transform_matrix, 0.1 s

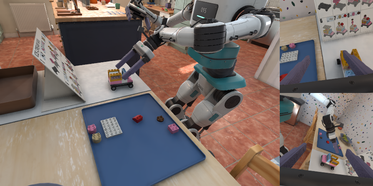R 426 -212 1033, 2 95 -31, 91 11 40, 128. L 573 108 877, 75 12 -65, 16 -99 0, 107. Camera 642 804 1233, -19 -80 -57, -98 20 5
right matrix: -0.416 0.909 0.025 0.426 0.295 0.109 0.949 -0.212 0.860 0.402 -0.313 1.033; gripper: 0.128
left matrix: 0.637 0.162 0.753 0.573 0.106 -0.987 0.123 0.108 0.763 0.001 -0.646 0.877; gripper: 0.107

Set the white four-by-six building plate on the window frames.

right matrix: -0.416 0.909 0.024 0.427 0.295 0.110 0.949 -0.212 0.860 0.402 -0.314 1.033
left matrix: 0.636 0.179 0.751 0.587 0.117 -0.984 0.136 0.157 0.763 0.001 -0.646 0.865
